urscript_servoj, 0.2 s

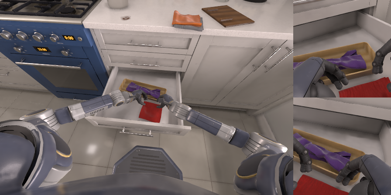R joints 53 46 -113 96 7 -42 94, 474 -37 54, 7 49 -87, 99 -12 1, 28, tips 14 26 124, 24 67 125, 6 70 126, -10 41 66, -22 39 60. L joints 54 52 -111 90 37 -29 62, 485 58 53, -6 -49 -87, -99 12 0, 26, tips 15 -27 124, 24 -67 125, 6 -67 125, -10 -41 66, -22 -39 59. Torso joints 333. Base. Head 6 57. Camera 102 7 703, 54 5 -84, 10 -100 0
servoj([0.9223, 0.7972, -1.9713, 1.6784, 0.1297, -0.7325, 1.6366]) # right
rq_move(182) # right
set_thumb([0.014, 0.026, 0.124]) # right
set_index([0.024, 0.067, 0.125]) # right
set_middle([0.006, 0.070, 0.126]) # right
set_ring([-0.010, 0.041, 0.066]) # right
set_little([-0.022, 0.039, 0.060]) # right
servoj([0.9473, 0.9140, -1.9383, 1.5774, 0.6414, -0.4989, 1.0773]) # left
rq_move(187) # left
set_thumb([0.015, -0.027, 0.124]) # left
set_index([0.024, -0.067, 0.125]) # left
set_middle([0.006, -0.067, 0.125]) # left
set_ring([-0.010, -0.041, 0.066]) # left
set_little([-0.022, -0.039, 0.059]) # left
set_torso([0.333])
set_base([0.000, 0.000, 0.0000])
set_head([0.0981, 0.9994])

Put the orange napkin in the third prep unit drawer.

servoj([0.9255, 0.8178, -1.9548, 1.7190, 0.1306, -0.7546, 1.6363]) # right
rq_move(175) # right
set_thumb([0.015, 0.024, 0.124]) # right
set_index([0.024, 0.069, 0.125]) # right
set_middle([0.006, 0.069, 0.125]) # right
servoj([0.9583, 0.9250, -1.9149, 1.6169, 0.6319, -0.5187, 1.0802]) # left
rq_move(175) # left
set_thumb([0.015, -0.024, 0.124]) # left
set_index([0.024, -0.069, 0.125]) # left
set_middle([0.006, -0.069, 0.125]) # left
set_little([-0.021, -0.039, 0.059]) # left
set_base([0.000, 0.000, -0.0001])
